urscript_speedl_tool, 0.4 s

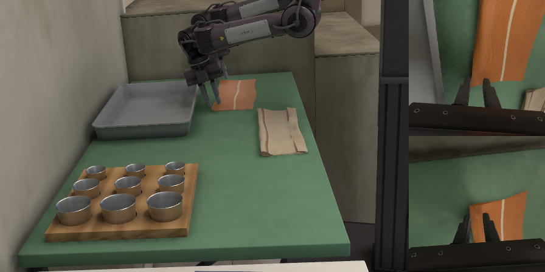R 20 529 1969, 25 97 -2, 96 -25 -11, 21. L -14 527 1670, 25 97 -3, 96 -25 -11, 22. Base. Camera 556, -3 36 93, 100 8 0

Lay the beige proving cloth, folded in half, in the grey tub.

speedl(in_tool([0.000, -0.010, -0.010, 0.01, 0.00, 0.00]), a=5) # right
rq_move(194) # right
speedl(in_tool([-0.001, -0.009, -0.009, 0.01, 0.00, 0.00]), a=5) # left
rq_move(196) # left
set_base([0.000, 0.000, 0.000])
